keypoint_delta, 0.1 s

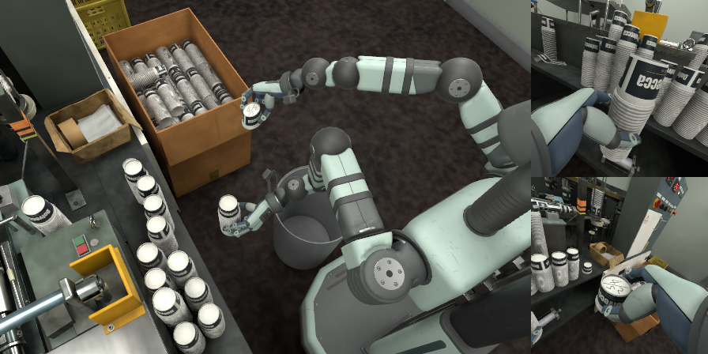R 11 809 639, -33 87 -35, -78 -4 63, 37, tips 13 16 104, 20 66 105, 5 66 105, -9 36 47. L -44 1043 453, -88 44 18, 20 2 98, 57, tips 12 -7 105, 19 -79 107, 6 -75 105, -9 -36 47. Camera 1726, 4 87 49, 100 -5 0

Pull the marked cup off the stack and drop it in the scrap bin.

R500501500489499509511500491t501514497i500493499m500493498r500500500 L488502500483500453508500480t500480498i500504500m500513498r500501500
